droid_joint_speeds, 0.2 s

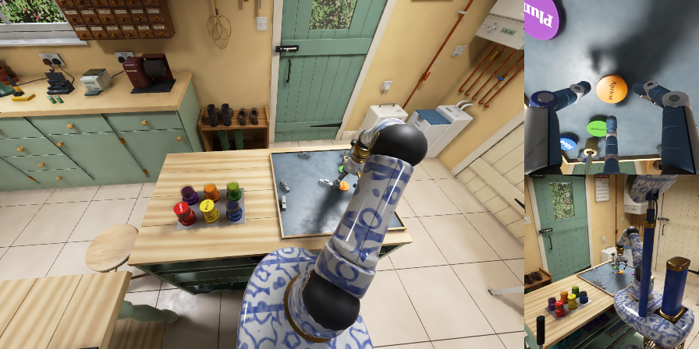R joints 35 47 5 83 -5 50 -82, 520 -289 58, 0 -1 -100, 60 80 -1, 68, tips 0 -42 146, 36 21 146, -36 21 146. Torso joints 582. Base. Head -4 50. Camera 17 145 742, 64 -5 -76, -8 -100 0

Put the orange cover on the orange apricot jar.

[-0.01, 0.14, -0.01, 0.04, -0.02, -0.18, 0.01, 0.54, 0.000, 0.011, 0.000, -0.011, -0.011, 0.000, 0.013, -0.008, 0.000, 0.000, 0.000, 0.000, 0.00, 0.00, 0.00]
